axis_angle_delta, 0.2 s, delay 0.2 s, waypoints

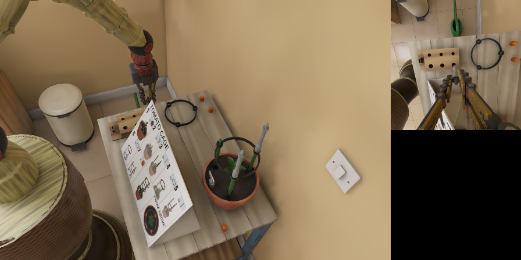R 561 44 892, 1 0 -100, 90 -43 1, 16. Base. Camera 104 -633 1838, 42 39 -82, 72 -70 4

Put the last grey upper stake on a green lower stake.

position: 3.4 -6.4 6.5; rotation: 0.74 0.66 -0.14 0.3; gripper: 0.0
base: 0.0 0.1 0.0
